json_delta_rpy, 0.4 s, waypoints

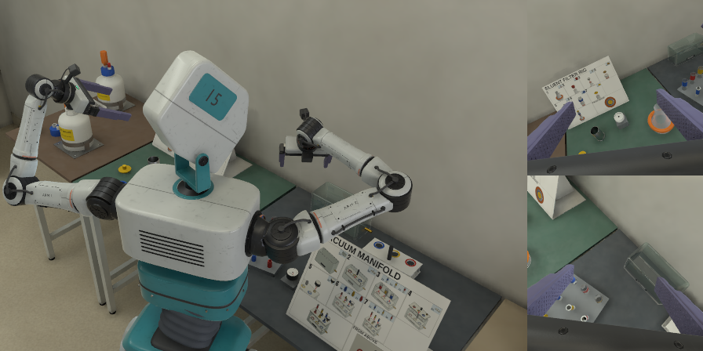R 532 -167 340, 55 17 -82, 30 -95 0, 128. L 410 414 506, 74 -43 -51, -59 -78 -20, 128. Base. Camera -985 -523 1416, 77 25 -59, 32 -95 2

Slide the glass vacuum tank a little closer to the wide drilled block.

{"right": {"position": {"x": 19.4, "y": -42.0, "z": -49.3}, "rotation": {"roll": -0.5, "pitch": 0.4, "yaw": 12.3}, "grip": 0.57}, "left": {"position": {"x": 0.0, "y": -0.2, "z": 0.1}}, "base": {"forward": -0.1, "left": 0.0, "turn_left": 0.0}}
